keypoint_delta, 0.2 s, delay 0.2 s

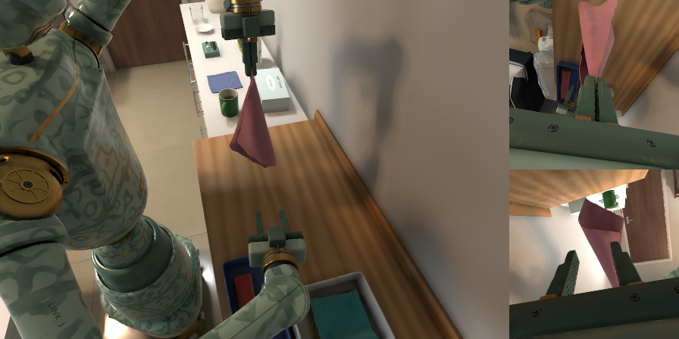R 31 578 344, -8 29 95, -100 -1 -8, 42. L -13 367 612, 6 96 -29, 97 2 25, 2. Base. Camera 767, -1 77 64, 100 1 0

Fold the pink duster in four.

R500500500 L501499499503501502494501501 B500500500
